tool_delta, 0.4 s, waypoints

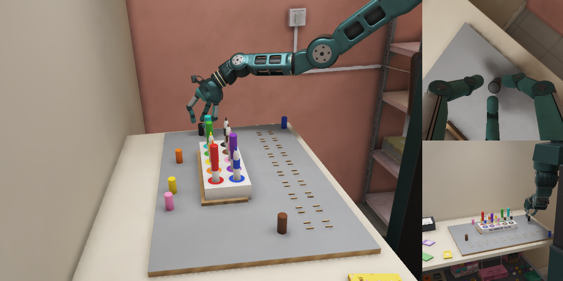R -62 427 1125, -36 93 12, 91 32 27, 32, tips 0 -24 152, 21 12 152, -21 12 152. Camera 498, -2 41 91, 100 6 0

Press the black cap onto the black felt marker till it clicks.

R496506516500500500501t500500500i500500500m499500500
